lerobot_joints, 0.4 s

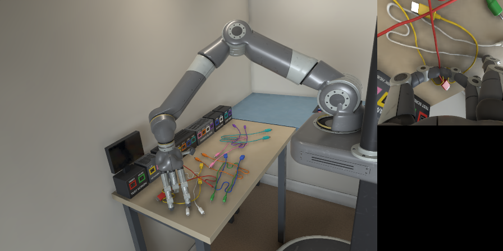R joints -6 56 44 94 -62 59 -91, 523 361 21, -2 2 -100, -80 59 3, 0, tips 0 -12 159, 30 104 172, 0 7 161, -30 98 175. Torso joints 747. Base. Camera -143 940 653, 63 -67 -40, -76 -64 -13
{"j1.pos": -6.3, "j2.pos": 55.8, "j3.pos": 44.0, "j4.pos": 94.0, "j5.pos": -61.5, "j6.pos": 58.6, "j7.pos": -90.7, "grip.pos": 0, "thumb_x.pos": 0.0, "thumb_y.pos": -11.9, "thumb_z.pos": 158.6, "index_x.pos": 30.3, "index_y.pos": 103.6, "index_z.pos": 172.4, "middle_x.pos": 0.0, "middle_y.pos": 6.8, "middle_z.pos": 161.3, "ring_x.pos": -30.3, "ring_y.pos": 98.0, "ring_z.pos": 175.1, "t1.pos": 746.7, "forward.pos": 0.0, "left.pos": 0.0, "turn_left.pos": 0.0}

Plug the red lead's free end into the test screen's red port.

{"j1.pos": -6.1, "j2.pos": 57.4, "j3.pos": 44.2, "j4.pos": 93.9, "j5.pos": -63.1, "j6.pos": 58.2, "j7.pos": -89.5, "grip.pos": 0, "thumb_x.pos": 0.0, "thumb_y.pos": -2.1, "thumb_z.pos": 152.7, "index_x.pos": 30.3, "index_y.pos": 98.1, "index_z.pos": 175.2, "middle_x.pos": 0.0, "middle_y.pos": -9.4, "middle_z.pos": 151.3, "ring_x.pos": -30.3, "ring_y.pos": 95.0, "ring_z.pos": 176.1, "t1.pos": 746.7, "forward.pos": 0.0, "left.pos": 0.0, "turn_left.pos": 0.0}
